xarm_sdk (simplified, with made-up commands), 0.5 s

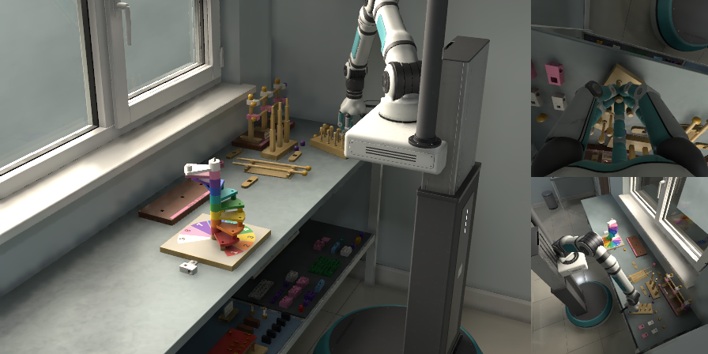R 383 -455 811, 0 0 -100, 65 76 0, 12, tips 0 -14 147, 11 -3 147, 8 11 147, -9 13 147, -15 -4 147. Base. Camera -553 2126 1865, 41 -81 -41, -89 -45 0
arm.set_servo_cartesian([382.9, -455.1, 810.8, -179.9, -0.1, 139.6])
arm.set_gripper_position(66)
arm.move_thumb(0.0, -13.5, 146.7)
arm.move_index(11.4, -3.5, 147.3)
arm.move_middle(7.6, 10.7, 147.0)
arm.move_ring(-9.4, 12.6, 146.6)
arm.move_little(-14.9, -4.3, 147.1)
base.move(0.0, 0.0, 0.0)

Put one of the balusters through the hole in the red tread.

arm.set_servo_cartesian([377.4, -428.2, 860.4, -180.4, 0.1, 140.6])
arm.set_gripper_position(0)
arm.move_thumb(0.0, -4.6, 141.7)
arm.move_index(-1.9, 1.0, 139.1)
arm.move_middle(-0.3, -0.7, 139.2)
arm.move_ring(-1.8, 2.4, 139.3)
arm.move_little(-1.4, -0.1, 139.1)
